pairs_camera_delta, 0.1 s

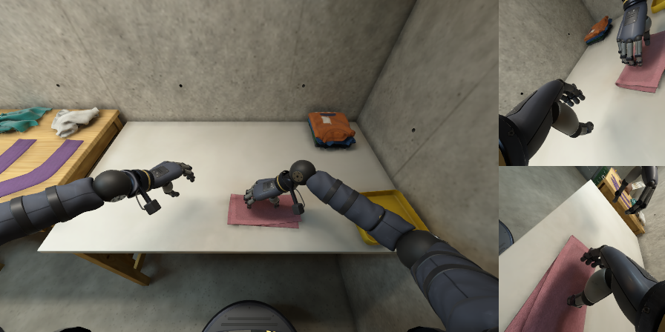R 48 144 703, 0 59 81, -100 -2 2, 80, tips 15 -1 124, 21 94 125, 4 94 126, -13 95 122, -27 96 107. L -219 66 641, 10 46 88, -59 74 -32, 50, tips 15 -14 125, 21 -80 126, 4 -79 125, -12 -80 121, -28 -82 109. Base. Head 0 49. Camera 668, 0 -66 -75

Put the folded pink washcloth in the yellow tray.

R: position x=+6 y=+5 z=+8 rotation rx=+0.0 ry=-1.1 rz=-0.5 grip=+1 thumb thumb_x=+0 thumb_y=+0 thumb_z=+0 index index_x=+0 index_y=+0 index_z=+0 middle middle_x=+0 middle_y=+0 middle_z=+0 ring ring_x=+0 ring_y=+0 ring_z=+0 little little_x=+0 little_y=-1 little_z=+0 | L: position x=+0 y=+0 z=+0 grip=+1 thumb thumb_x=+0 thumb_y=+0 thumb_z=+0 index index_x=+0 index_y=+0 index_z=+0 middle middle_x=+0 middle_y=+0 middle_z=+0 ring ring_x=+0 ring_y=+0 ring_z=+0 little little_x=-1 little_y=+0 little_z=+0 | base forward=+0 left=+0 turn_left=+0.0
